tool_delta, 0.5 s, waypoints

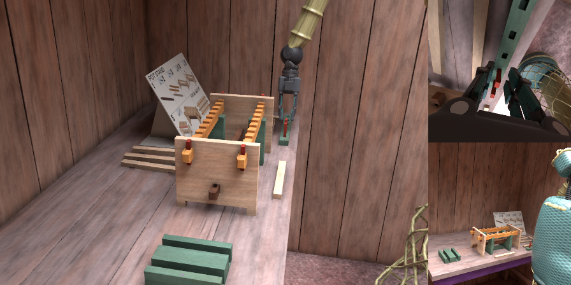R 281 540 1502, -6 95 -29, 98 0 -22, 30. Base. Camera 621, 0 40 92, 100 0 0

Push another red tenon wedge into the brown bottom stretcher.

R503501509500500500500
